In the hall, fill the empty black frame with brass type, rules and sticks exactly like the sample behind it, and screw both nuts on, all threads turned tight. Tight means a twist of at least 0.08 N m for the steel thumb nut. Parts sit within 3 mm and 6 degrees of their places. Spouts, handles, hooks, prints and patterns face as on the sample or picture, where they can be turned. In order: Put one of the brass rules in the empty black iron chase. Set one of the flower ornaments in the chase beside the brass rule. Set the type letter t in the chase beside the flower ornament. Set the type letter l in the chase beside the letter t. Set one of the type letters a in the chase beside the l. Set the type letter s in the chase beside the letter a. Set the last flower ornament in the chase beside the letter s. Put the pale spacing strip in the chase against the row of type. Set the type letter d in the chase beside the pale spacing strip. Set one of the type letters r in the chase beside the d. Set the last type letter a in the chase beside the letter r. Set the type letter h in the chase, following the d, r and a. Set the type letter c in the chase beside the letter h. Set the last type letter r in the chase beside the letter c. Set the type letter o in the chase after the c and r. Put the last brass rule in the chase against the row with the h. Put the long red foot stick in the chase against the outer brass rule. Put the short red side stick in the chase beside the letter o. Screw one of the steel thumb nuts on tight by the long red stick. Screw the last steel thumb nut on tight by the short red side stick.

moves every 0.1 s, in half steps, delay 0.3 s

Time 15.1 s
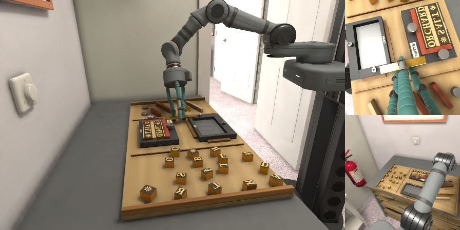C522 R503585464507585448420474446034e544485502

R504468498495562458500
R505464496494570450500
R504468498493572445500
R504474498494570443500
R504484498495570441500
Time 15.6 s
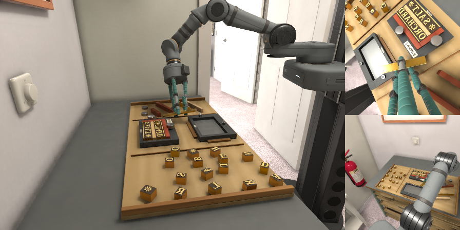C522 R504578464508581442401503490033e545483504

R502490497496568440500
R502494497494566439500
R499496497495566437500
R499498497496564435500
R498496496496562435500
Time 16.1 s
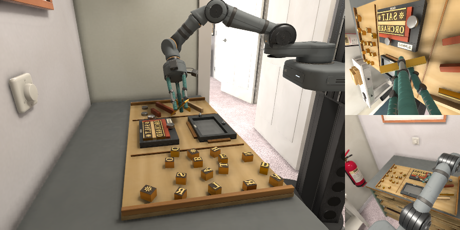C522 R505574463511573432431555547033e544486508

R498496496495560432500
R497496498496560431500
R496498500497558429500
R496498500497554429500
R497500501497552429500
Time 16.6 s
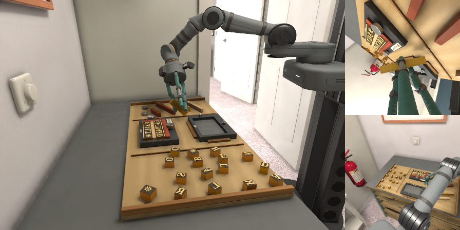C522 R504573463512563423510576564033e543493511

R495502501497548433500
R496508500498536448500
R498516499498524464500
R500522500499512481500
R500524500
